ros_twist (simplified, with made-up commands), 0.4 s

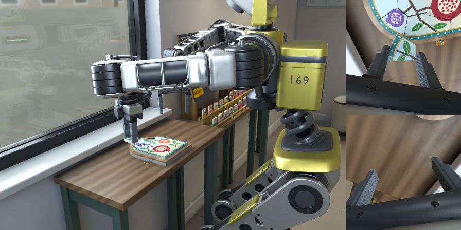R 389 -153 100, 1 0 -100, 86 51 1, 90. L 448 80 71, -1 1 -100, -83 55 1, 45. Base. Camera -106 953 488, 39 -86 -32, -91 -40 -3

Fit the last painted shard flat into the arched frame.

right_twist: {linear: {x: -0.066, y: -0.216, z: 0.041}, angular: {x: 0.00, y: 0.00, z: 0.00}}
right_gripper: {position: 0.090}
left_twist: {linear: {x: -0.004, y: -0.229, z: -0.027}, angular: {x: -0.02, y: 0.01, z: -0.26}}
left_gripper: {position: 0.040}
cmd_vel: {linear: {x: 0.000, y: 0.000}, angular: {z: 0.000}}
